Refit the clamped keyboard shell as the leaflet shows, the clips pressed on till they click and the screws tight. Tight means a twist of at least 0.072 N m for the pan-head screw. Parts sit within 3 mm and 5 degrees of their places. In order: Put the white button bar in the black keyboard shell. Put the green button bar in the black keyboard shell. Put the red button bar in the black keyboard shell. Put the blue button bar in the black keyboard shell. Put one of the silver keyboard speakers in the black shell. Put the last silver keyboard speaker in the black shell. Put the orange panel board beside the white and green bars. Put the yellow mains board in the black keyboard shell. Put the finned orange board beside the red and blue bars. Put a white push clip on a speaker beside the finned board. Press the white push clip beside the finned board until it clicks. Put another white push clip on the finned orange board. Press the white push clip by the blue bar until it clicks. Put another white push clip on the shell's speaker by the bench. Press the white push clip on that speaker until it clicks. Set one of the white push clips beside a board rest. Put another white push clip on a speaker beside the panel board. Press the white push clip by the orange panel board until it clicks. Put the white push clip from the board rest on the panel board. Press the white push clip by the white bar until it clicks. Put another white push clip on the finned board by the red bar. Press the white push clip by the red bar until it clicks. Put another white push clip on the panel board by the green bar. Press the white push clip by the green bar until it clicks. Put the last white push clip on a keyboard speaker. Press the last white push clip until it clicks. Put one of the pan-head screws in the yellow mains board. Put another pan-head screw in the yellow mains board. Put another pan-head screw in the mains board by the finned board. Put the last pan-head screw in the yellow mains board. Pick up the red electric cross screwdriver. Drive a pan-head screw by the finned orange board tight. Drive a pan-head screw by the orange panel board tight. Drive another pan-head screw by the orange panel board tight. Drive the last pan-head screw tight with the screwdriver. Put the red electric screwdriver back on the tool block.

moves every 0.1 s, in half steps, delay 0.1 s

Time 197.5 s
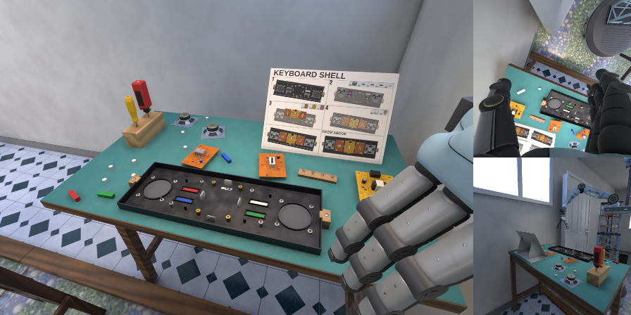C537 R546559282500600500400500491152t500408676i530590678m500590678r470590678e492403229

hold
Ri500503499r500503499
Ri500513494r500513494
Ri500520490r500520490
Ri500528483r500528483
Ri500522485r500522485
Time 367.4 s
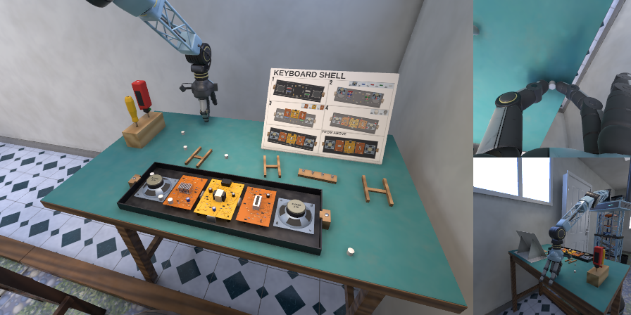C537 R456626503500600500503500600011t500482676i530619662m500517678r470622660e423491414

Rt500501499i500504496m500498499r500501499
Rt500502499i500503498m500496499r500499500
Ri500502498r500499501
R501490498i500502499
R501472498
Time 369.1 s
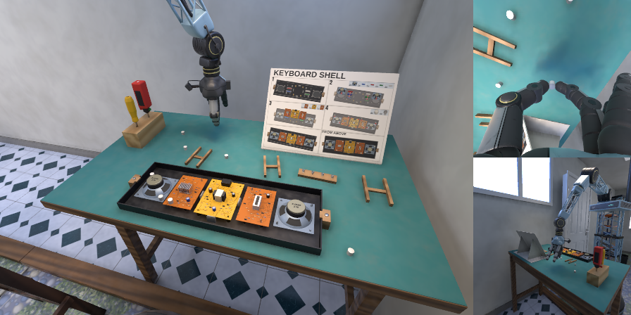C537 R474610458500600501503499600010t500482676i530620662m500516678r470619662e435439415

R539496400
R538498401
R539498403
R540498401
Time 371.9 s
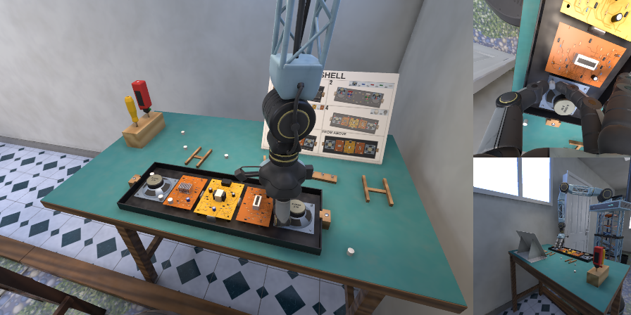C537 R518619348500600500503500600010t500482676i530620662m500516678r470619662e516435345

R500514500t500499500m500501500
R500508500
Rt500499500m500501500r500501500
Rt500498500m500501500r500499501
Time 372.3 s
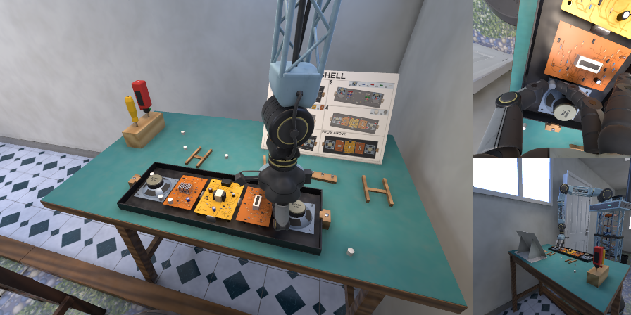C537 R518622348500600500503500600013t500481676i530620662m500517678r470619662e517437345

R498500499t500498500m500502500r500499501
Ri500501499r500501500
Ri500503497r500505496
R500494500t500499500i500504497r500506495
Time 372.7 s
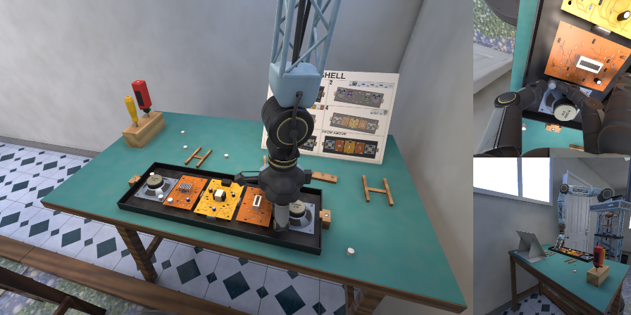C537 R518622348501600500503500600016t500479676i530619662m500519679r470618663e517437344

R500486503i500505496r500505496
R501484506r500503497
R501486511i500503497
R501490521r500502498
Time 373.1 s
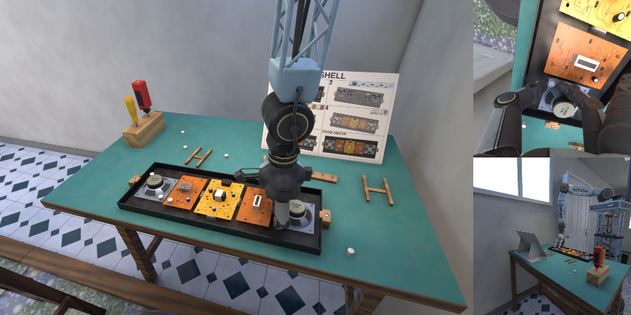C537 R518619349501600500503500600017t500479676i530623659m500519679r470622659e516434346

R501494527r500504496
R499500523i500504497
R500506513
R500514503i500502498r500503497
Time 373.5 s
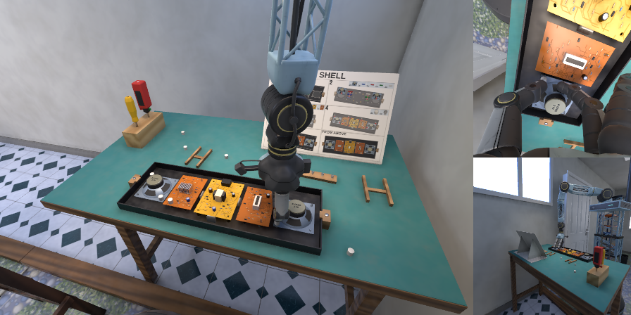C537 R518618354500600500502500600017t500479676i530623658m500519679r470622660e514434350

R500520500
R500526500
R500530500
R500528500t500496503r500503497
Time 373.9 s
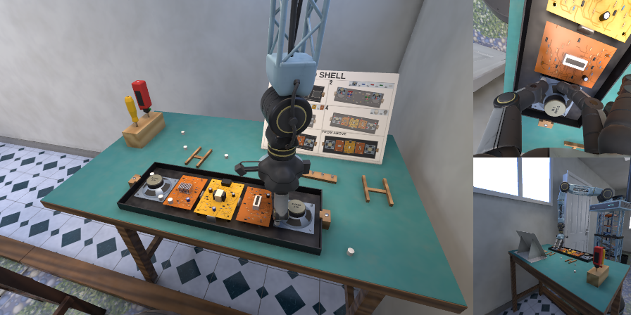C537 R518620353501600499503501600014t500482674i530625657m500519679r470621660e513435352

Rt500495504
Rt500494505
Rt500493505r500503497
R500522503t500492505
